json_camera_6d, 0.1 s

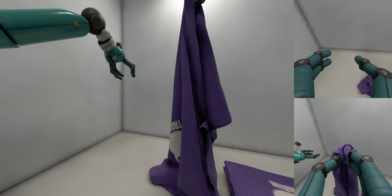R 140 -300 296, -6 29 95, 100 0 6, 0, tips 0 -4 146, 12 4 147, -12 4 147. L -104 -116 502, 31 58 75, 93 -1 -38, 55, tips 0 37 145, 12 -35 146, -12 -35 146. Base. Head 10 0. Camera 308, 0 -100 0
{"right": {"position": [0.140, -0.300, 0.296], "rotation": [-0.018, -0.956, 0.294, 0.998, 0.001, 0.063], "gripper": 0.000, "thumb": [0.000, -0.004, 0.146], "index": [0.012, 0.004, 0.147], "middle": [-0.012, 0.004, 0.147]}, "left": {"position": [-0.104, -0.116, 0.502], "rotation": [0.211, -0.816, 0.537, 0.927, -0.007, -0.376], "gripper": 0.055, "thumb": [0.000, 0.037, 0.145], "index": [0.012, -0.035, 0.146], "middle": [-0.012, -0.035, 0.146]}, "base": [0.000, 0.000, 0.000], "head": [0.173, 0.001]}

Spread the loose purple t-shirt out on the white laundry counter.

{"right": {"position": [0.131, -0.317, 0.303], "rotation": [-0.022, -0.963, 0.268, 0.997, 0.000, 0.080], "gripper": 0.000, "thumb": [0.000, 0.028, 0.124], "index": [0.012, -0.022, 0.131], "middle": [-0.012, -0.022, 0.131]}, "left": {"position": [-0.112, -0.127, 0.497], "rotation": [0.214, -0.822, 0.528, 0.920, -0.011, -0.391], "gripper": 0.060, "thumb": [0.000, 0.038, 0.145], "index": [0.012, -0.037, 0.146], "middle": [-0.012, -0.038, 0.146]}, "base": [0.000, 0.000, 0.000], "head": [0.175, 0.001]}
